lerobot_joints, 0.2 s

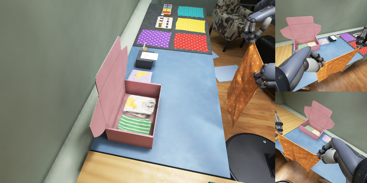R joints 99 41 -55 116 83 -99 73, 461 -99 1194, -1 24 -97, 100 9 1, 0, tips 14 43 124, 22 49 125, 8 51 127, -13 47 121, -28 50 110. L joints 145 58 -121 122 110 -44 69, 459 108 1170, -9 -60 -80, -99 10 4, 0, tips 14 -47 123, 22 -52 126, 5 -53 127, -12 -47 121, -28 -49 110. Torso joints 652. Base. Camera 812 648 1588, 14 -66 -73, -98 -19 -1
{"right_j1.pos": 99.4, "right_j2.pos": 40.5, "right_j3.pos": -55.1, "right_j4.pos": 116.3, "right_j5.pos": 82.7, "right_j6.pos": -99.3, "right_j7.pos": 72.7, "right_grip.pos": 0, "right_thumb_x.pos": 14.3, "right_thumb_y.pos": 42.7, "right_thumb_z.pos": 124.4, "right_index_x.pos": 21.9, "right_index_y.pos": 49.0, "right_index_z.pos": 125.3, "right_middle_x.pos": 8.3, "right_middle_y.pos": 51.3, "right_middle_z.pos": 127.0, "right_ring_x.pos": -12.6, "right_ring_y.pos": 47.1, "right_ring_z.pos": 121.4, "right_little_x.pos": -27.9, "right_little_y.pos": 49.5, "right_little_z.pos": 109.6, "left_j1.pos": 144.5, "left_j2.pos": 58.1, "left_j3.pos": -120.6, "left_j4.pos": 121.7, "left_j5.pos": 110.0, "left_j6.pos": -43.7, "left_j7.pos": 68.8, "left_grip.pos": 0, "left_thumb_x.pos": 13.6, "left_thumb_y.pos": -47.1, "left_thumb_z.pos": 122.6, "left_index_x.pos": 22.1, "left_index_y.pos": -52.4, "left_index_z.pos": 126.3, "left_middle_x.pos": 4.9, "left_middle_y.pos": -52.6, "left_middle_z.pos": 127.4, "left_ring_x.pos": -12.5, "left_ring_y.pos": -47.1, "left_ring_z.pos": 121.2, "left_little_x.pos": -28.0, "left_little_y.pos": -48.8, "left_little_z.pos": 109.6, "t1.pos": 652.0, "forward.pos": 0.0, "left.pos": 0.0, "turn_left.pos": 0.0}

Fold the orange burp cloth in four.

{"right_j1.pos": 97.4, "right_j2.pos": 42.3, "right_j3.pos": -53.8, "right_j4.pos": 118.7, "right_j5.pos": 85.9, "right_j6.pos": -99.1, "right_j7.pos": 75.1, "right_grip.pos": 0, "right_thumb_x.pos": 20.3, "right_thumb_y.pos": 80.4, "right_thumb_z.pos": 101.5, "right_index_x.pos": 18.2, "right_index_y.pos": 26.6, "right_index_z.pos": 113.6, "right_middle_x.pos": 4.8, "right_middle_y.pos": 38.1, "right_middle_z.pos": 119.4, "right_ring_x.pos": -12.6, "right_ring_y.pos": 47.4, "right_ring_z.pos": 121.1, "right_little_x.pos": -27.9, "right_little_y.pos": 49.5, "right_little_z.pos": 109.6, "left_j1.pos": 147.4, "left_j2.pos": 55.3, "left_j3.pos": -119.7, "left_j4.pos": 121.9, "left_j5.pos": 111.0, "left_j6.pos": -50.5, "left_j7.pos": 69.0, "left_grip.pos": 0, "left_thumb_x.pos": 20.0, "left_thumb_y.pos": -80.0, "left_thumb_z.pos": 102.3, "left_index_x.pos": 18.6, "left_index_y.pos": -26.9, "left_index_z.pos": 113.8, "left_middle_x.pos": 5.0, "left_middle_y.pos": -37.1, "left_middle_z.pos": 119.0, "left_ring_x.pos": -12.4, "left_ring_y.pos": -48.0, "left_ring_z.pos": 121.1, "left_little_x.pos": -27.8, "left_little_y.pos": -49.6, "left_little_z.pos": 109.6, "t1.pos": 652.0, "forward.pos": -0.2, "left.pos": 0.0, "turn_left.pos": 0.0}
